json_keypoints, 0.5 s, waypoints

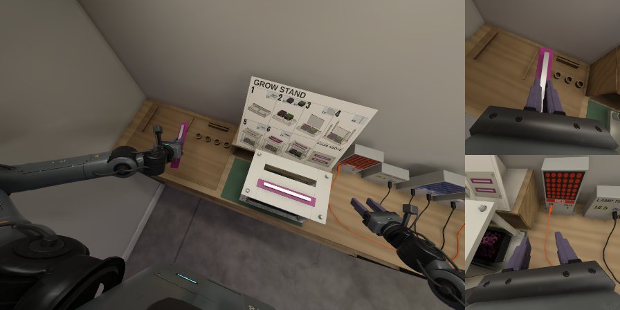R 437 -428 205, 66 24 -71, 34 -94 0, 50. L 426 348 213, 68 17 -71, 24 -97 0, 11. Base. Head 20 69. Camera 213 19 854, 34 12 -93, 34 -94 0
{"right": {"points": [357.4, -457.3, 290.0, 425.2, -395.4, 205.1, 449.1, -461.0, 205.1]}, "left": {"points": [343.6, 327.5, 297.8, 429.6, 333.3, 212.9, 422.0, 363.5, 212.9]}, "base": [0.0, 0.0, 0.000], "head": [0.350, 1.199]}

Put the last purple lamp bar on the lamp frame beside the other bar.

{"left": {"points": [347.1, 237.8, 346.4, 423.3, 198.6, 261.8, 430.3, 217.4, 261.8]}, "base": [0.0, -0.1, 0.000]}
